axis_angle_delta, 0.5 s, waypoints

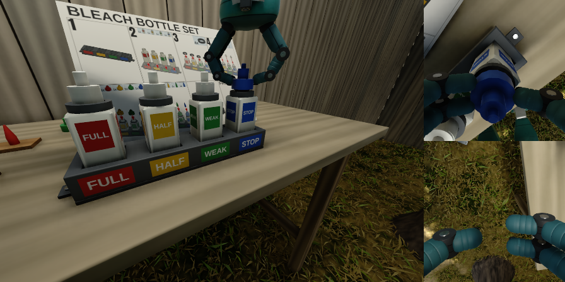R 358 -260 254, 1 1 -100, 94 34 1, 20, tips 0 -19 129, 12 18 131, -12 18 131. L 487 -58 125, 0 -1 -100, -29 -96 1, 31, tips 0 25 129, 12 -23 131, -12 -24 131. Base. Head 0 25. Camera 188 0 147, 91 0 -42, 0 -100 0

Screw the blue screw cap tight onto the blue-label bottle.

right position: 0.0 0.0 -0.1; thumb: 0.0 0.0 0.0; index: 0.0 0.0 0.0; middle: 0.0 0.0 0.0
left position: 0.0 0.0 -0.2; rotation: 0.01 0.00 -1.00 40.1; gripper: 1.7; thumb: 0.0 -2.1 -1.2; index: 0.0 1.8 -0.9; middle: 0.0 1.9 -0.9
base: 0.0 -0.1 0.0
